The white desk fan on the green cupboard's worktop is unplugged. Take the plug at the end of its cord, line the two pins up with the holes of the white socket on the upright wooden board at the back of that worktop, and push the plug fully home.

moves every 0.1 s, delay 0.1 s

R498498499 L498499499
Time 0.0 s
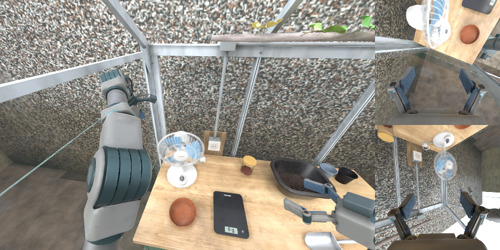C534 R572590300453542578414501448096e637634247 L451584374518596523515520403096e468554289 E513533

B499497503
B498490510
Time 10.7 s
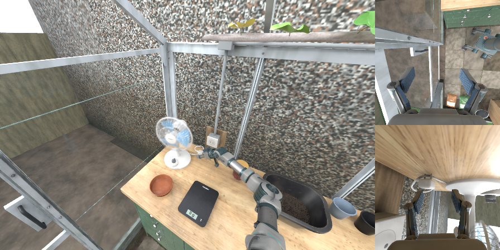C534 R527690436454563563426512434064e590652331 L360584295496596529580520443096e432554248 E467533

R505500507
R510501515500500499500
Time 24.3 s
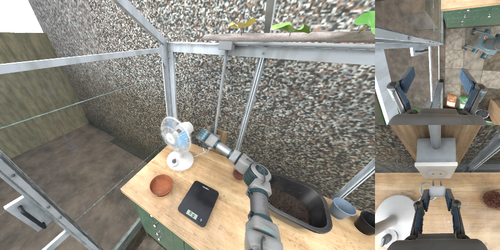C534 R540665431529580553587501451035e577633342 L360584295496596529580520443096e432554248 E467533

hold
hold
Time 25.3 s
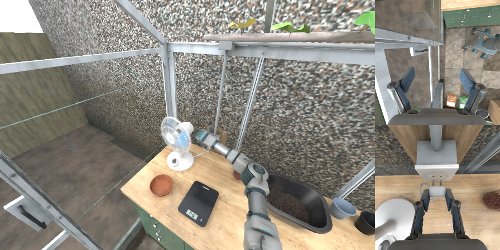C534 R540665433532579553586500448035e575633343 L360584295496596529580520443096e433554248 E467533

R503497503
R504498504
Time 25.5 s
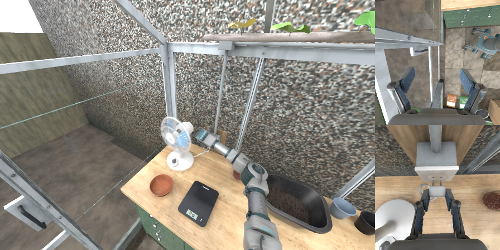C534 R541665433532579553585500448035e574633343 L360584295496596529580520443096e432554248 E467533

R503497504
R503497504
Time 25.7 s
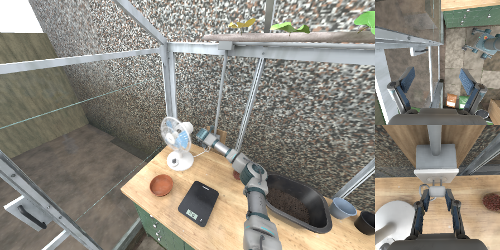C534 R541665435532579552585500448035e574633343 L360584295496596529580520443096e432554248 E467533

hold
R502498500
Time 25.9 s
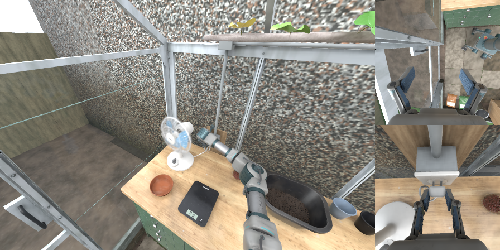C534 R542665436532579552585499448035e573633344 L360584295496596529580520443096e433554248 E467533

hold
hold
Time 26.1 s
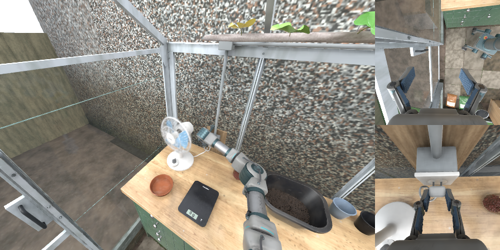C534 R542665436532579552586500448035e574633344 L360584295496596529580520443096e433554248 E467533

R504498504
R506498507
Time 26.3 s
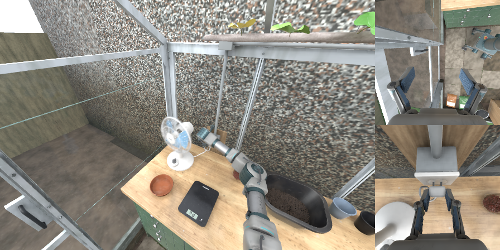C534 R542665436532579552586500448035e574633344 L360584295496596529580520443096e433554248 E467533

R507498509
R508498510
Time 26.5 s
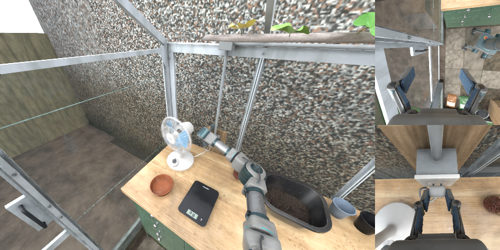C534 R543665438532579552586500448035e573633345 L360584295496596529580520443096e433554249 E467533

R509498511
R510498514502500499500
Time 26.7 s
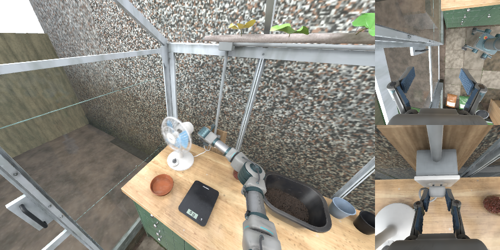C533 R544665439532580551585500448035e573633347 L360584296496596529580520443096e434554250 E467533

R512498516
R513498518
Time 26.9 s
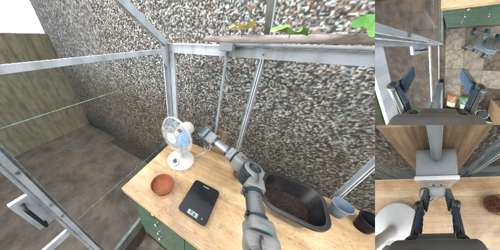C533 R545665440532580551585500447035e573633348 L360585296497596529580520443096e434554251 E467533

R514498519
R504504505500500500500 B500500500
